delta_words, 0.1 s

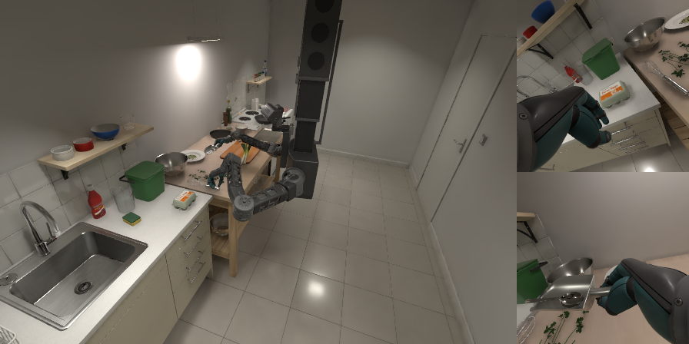R -325 933 1981, -43 62 -66, -87 -11 48, 0, tips 16 47 121, 21 53 126, 6 45 123, -11 53 119. L -221 877 1340, -1 100 0, 99 1 -15, 12, tips 15 -33 124, 21 -61 126, 4 -60 125, -13 -61 121. Base. Camera 1088, 2 50 87, 100 -4 0

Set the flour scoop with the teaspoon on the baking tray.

R right 1 away 1 tipaway 0t496528483i498479490m499493496r500500500 L right 1 down 1 away 1 open 1t500500500i500500499m500500500r500501500 B492460482
